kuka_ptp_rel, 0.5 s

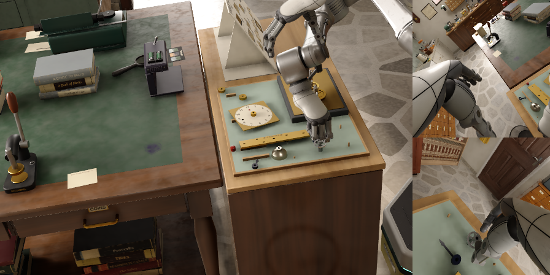R joints 61 16 -62 85 84 -66 -41, 559 140 61, 0 0 -100, -35 94 0, 10, tips 17 32 122, 18 70 124, 7 47 80, -11 44 72. L joints 74 66 -42 121 70 -96 65, 633 238 434, 0 0 -100, -100 0 0, 104, tips 9 10 133, 25 -112 135, 6 -113 135, -11 -113 131. Torso joints 733. Base. Camera 861 1533 1172, 1 -80 -60, -99 8 -13

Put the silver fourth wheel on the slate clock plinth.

R: PTP_REL {A1 -0.91, A2 -0.54, A3 -0.63, A4 -1.01, A5 -0.54, A6 0.55, A7 -0.83}
R: GRIP(10.2)
R: SET_index({index_x 0.2, index_y -1.1, index_z 0.0})
